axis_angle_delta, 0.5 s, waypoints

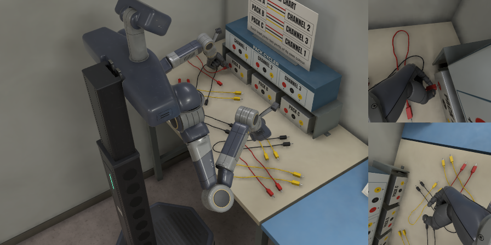R 419 -212 1033, 52 74 -43, 19 -60 -78, 13, tips 15 27 124, 15 66 125, 6 44 75, -10 40 66, -22 39 60. L 635 333 897, 55 -44 -71, 2 -84 54, 2, tips 16 -35 124, 16 -58 125, 7 -45 63, -10 -43 56, -22 -41 51. Base. Camera -449 -1173 2266, 35 64 -69, 85 -53 -6

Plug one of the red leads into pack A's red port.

right position: 0.0 0.0 0.0; gripper: 1.3; thumb: 0.0 0.0 0.0; index: -0.1 0.1 0.0; middle: 0.0 0.0 0.0; ring: 0.0 0.0 0.0; little: 0.0 0.0 0.0
left position: 0.4 -0.2 0.1; rotation: 0.08 0.10 0.99 4.5; gripper: 0.0; thumb: 0.4 -2.3 -0.9; index: 0.5 2.4 -1.1; middle: 0.0 0.0 0.0; ring: 0.0 0.0 -0.1; little: 0.0 0.0 0.0
base: 0.0 0.0 0.0
